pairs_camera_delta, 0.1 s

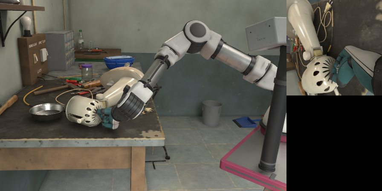R -187 83 1057, -90 -3 43, 34 58 74, 0, tips 18 37 106, 19 54 107, 6 44 67, -10 42 60. Camera 457, 3 -95 -30

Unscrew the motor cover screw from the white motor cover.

position x=+1 y=+2 z=+1 rotation rx=+15.3 ry=+0.5 rz=-17.3 thumb thumb_x=+0 thumb_y=+3 thumb_z=-1 index index_x=+1 index_y=-3 index_z=-1 middle middle_x=+0 middle_y=+0 middle_z=+0 ring ring_x=+0 ring_y=+0 ring_z=+0
